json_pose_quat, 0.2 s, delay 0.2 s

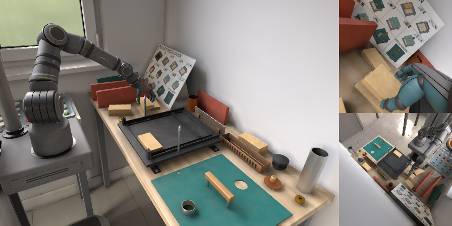R 514 202 74, -1 0 -100, 100 -5 -1, 51, tips 13 7 105, 17 70 105, 3 70 105. Base. Camera 70 -790 601, 45 75 -48, 87 -50 4
{"arm": {"position": [0.514, 0.202, 0.074], "rotation": [0.003, -0.724, -0.690, 0.004], "gripper": 0.051, "thumb": [0.013, 0.007, 0.105], "index": [0.017, 0.070, 0.105], "middle": [0.003, 0.070, 0.105]}, "base": [0.000, 0.000, 0.000]}

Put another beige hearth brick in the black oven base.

{"arm": {"position": [0.537, 0.119, 0.126], "rotation": [0.026, -0.718, -0.695, 0.025], "gripper": 0.036, "thumb": [0.014, 0.031, 0.101], "index": [0.017, 0.054, 0.103], "middle": [0.003, 0.062, 0.103]}}
